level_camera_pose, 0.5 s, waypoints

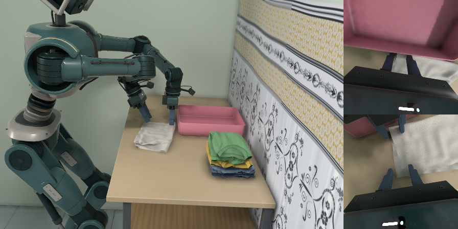R -69 619 1518, 48 87 -10, -10 -6 -99, 41. L 38 622 1506, 2 100 -5, -1 -5 -100, 33. Base. Camera 646, 2 37 93, 100 -6 0
R483655629548587490490494401041 L509656626502600495499495400033 B500500500

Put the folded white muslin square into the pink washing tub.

R483658630548587490490494401041 L509659626
